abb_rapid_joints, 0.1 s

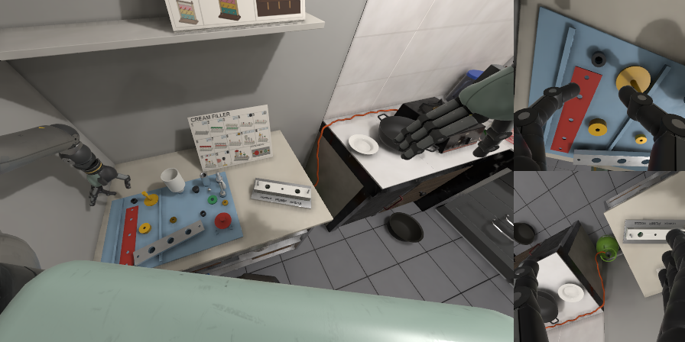R joints 170 47 -146 116 -83 46 47, 409 -341 1361, 0 0 -100, 0 100 0, 126, tips 0 -75 145, 23 74 147, 0 74 147, -23 74 147. L joints 89 68 -123 60 -60 16 -143, 456 656 947, -1 -1 -100, 65 -76 0, 40, tips 0 30 145, 23 -103 129, 0 -28 146, -23 -103 129. Torso joints 891. Base. Camera 127 10 1609, 60 6 -80, 10 -99 0
T_ROB_R: MoveAbsJ [169.7,46.5,-146.2,116.4,-83.4,45.7,46.7], vmax, fine, tool0;
T_ROB_R: g_MoveTo 126.1;
T_ROB_R: Set_thumb [0.0,-75.3,145.1];
T_ROB_R: Set_index [23.0,73.7,146.7];
T_ROB_R: Set_middle [0.0,73.7,146.7];
T_ROB_R: Set_ring [-23.0,73.7,146.7];
T_ROB_L: MoveAbsJ [89.0,68.4,-123.4,60.0,-59.7,16.4,-143.1], vmax, fine, tool0;
T_ROB_L: g_MoveTo 40.1;
T_ROB_L: Set_thumb [0.0,29.8,144.8];
T_ROB_L: Set_index [23.0,-102.8,128.9];
T_ROB_L: Set_middle [0.0,-28.0,146.5];
T_ROB_L: Set_ring [-23.0,-102.5,129.0];
Set_torso [890.5];
Set_base [0.0,0.0,0.0];

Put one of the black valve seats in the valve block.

T_ROB_R: MoveAbsJ [169.7,46.5,-146.2,116.5,-83.5,45.8,46.7], vmax, fine, tool0;
T_ROB_R: Set_index [23.0,73.6,146.8];
T_ROB_R: Set_middle [0.0,73.6,146.8];
T_ROB_R: Set_ring [-23.0,73.6,146.8];
T_ROB_L: MoveAbsJ [82.9,66.1,-123.0,57.1,-53.9,17.6,-141.5], vmax, fine, tool0;
T_ROB_L: g_MoveTo 40.6;
T_ROB_L: Set_thumb [0.0,29.7,144.9];
T_ROB_L: Set_index [23.0,-102.7,129.0];
T_ROB_L: Set_middle [0.0,-28.4,146.5];
T_ROB_L: Set_ring [-23.0,-102.6,129.8];
Set_base [0.0,0.2,0.0];
